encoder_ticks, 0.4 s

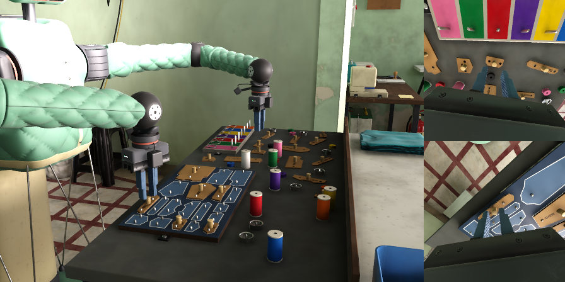R joints 99 54 -107 128 -92 79 -88, 598 -201 845, 0 0 -100, 32 95 0, 21. L joints 91 73 -94 114 89 -87 37, 674 452 874, 0 0 -100, 6 100 0, 30. Torso joints 564. Camera 1152 -1035 1250, -40 88 -27, 91 41 -1
3171,2664,830,3504,996,2946,1048,21,3086,2878,976,3343,3059,1062,2473,30,564

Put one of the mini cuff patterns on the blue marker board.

3241,2709,867,3459,1088,3011,967,61,3086,2878,976,3343,3059,1061,2474,30,563
